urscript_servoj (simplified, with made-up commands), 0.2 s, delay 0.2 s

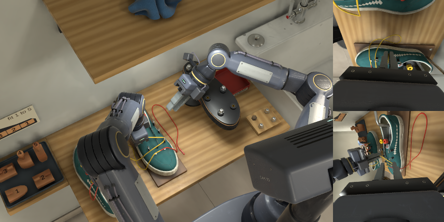R joints 47 78 87 91 -59 70 -140, 514 -89 972, 0 71 -71, 0 -71 -71, 22. L joints -14 48 6 90 -29 51 -55, 501 60 903, 1 -2 -100, 100 -6 1, 4. Torso joints 538. Base. Camera -103 317 2135, 45 -28 -85, -52 -86 1
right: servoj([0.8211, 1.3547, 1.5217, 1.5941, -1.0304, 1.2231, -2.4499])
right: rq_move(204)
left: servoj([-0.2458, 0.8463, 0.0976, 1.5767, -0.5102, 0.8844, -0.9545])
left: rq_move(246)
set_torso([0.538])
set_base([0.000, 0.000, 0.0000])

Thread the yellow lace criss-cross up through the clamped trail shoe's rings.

right: servoj([0.8110, 1.3562, 1.5150, 1.5996, -1.0356, 1.2115, -2.4381])
left: servoj([0.0217, 0.7818, 0.3427, 1.5918, -0.4851, 0.8590, -1.5594])
left: rq_move(255)
set_base([0.000, 0.000, 0.0001])
